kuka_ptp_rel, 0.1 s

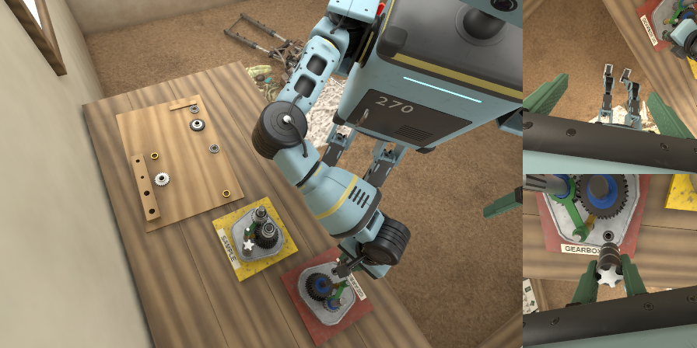R joints 105 13 -102 87 -93 76 98, 484 -20 885, 0 0 -100, -41 -91 0, 30. L joints 119 40 -67 113 110 -114 79, 395 177 1181, 0 0 -100, 0 -100 0, 110. Torso joints 460. Base. Camera 724 -252 1624, -47 -9 -88, -34 93 9

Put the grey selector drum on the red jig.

R: PTP_REL {A1 -0.23, A2 -0.10, A3 -0.03, A4 -1.00, A5 0.01, A6 -0.14, A7 -0.88}
R: GRIP(0.4)
